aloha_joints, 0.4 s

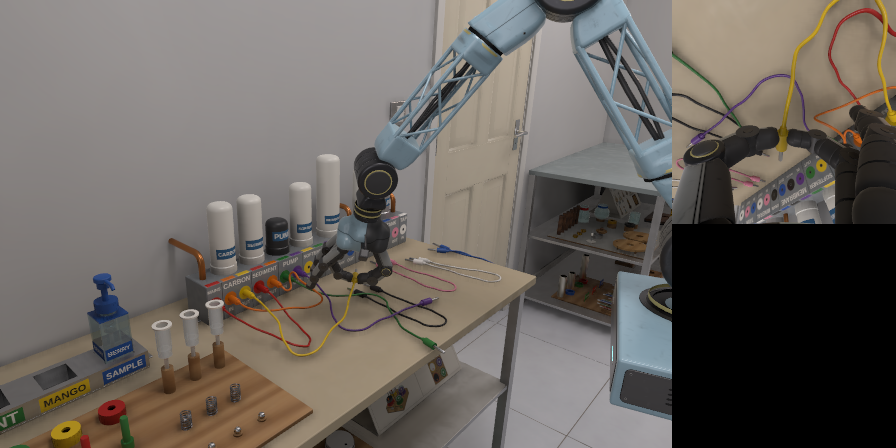R joints 3 28 11 116 -32 28 10, 699 19 910, 23 -14 -96, 91 39 15, 7, tips 0 -18 157, 30 94 176, 0 13 159, -30 94 176. Torso joints 454. Base. Camera 244 987 1415, 43 -84 -33, -89 -46 0
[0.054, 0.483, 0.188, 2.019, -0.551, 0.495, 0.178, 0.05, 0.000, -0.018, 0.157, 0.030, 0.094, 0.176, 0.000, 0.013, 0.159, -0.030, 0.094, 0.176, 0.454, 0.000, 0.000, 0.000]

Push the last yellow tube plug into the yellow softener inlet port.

[0.296, 0.524, 0.339, 1.998, -0.454, 0.371, -0.404, 0.00, 0.000, 0.003, 0.143, 0.030, 0.095, 0.176, 0.000, -0.021, 0.134, -0.030, 0.093, 0.177, 0.455, 0.000, 0.000, 0.000]
